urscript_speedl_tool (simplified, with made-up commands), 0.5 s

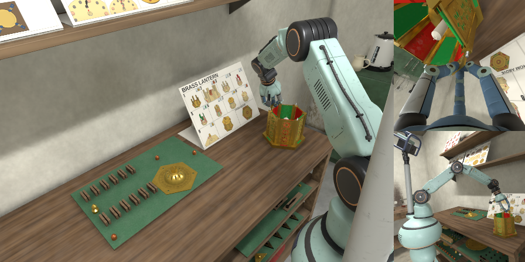R 320 624 1089, 32 90 30, -70 1 71, 0, tips 0 -8 146, 5 4 146, -5 4 146. Base. Camera 1587, -3 57 82, 100 5 0

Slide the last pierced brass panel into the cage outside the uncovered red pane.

speedl(in_tool([0.004, 0.000, 0.007, 0.00, 0.00, 0.00]), a=5)
rq_move(247)
set_thumb([0.000, -0.019, 0.013])
set_index([0.022, 0.015, 0.023])
set_middle([-0.022, 0.014, 0.021])
set_base([0.000, 0.000, 0.000])
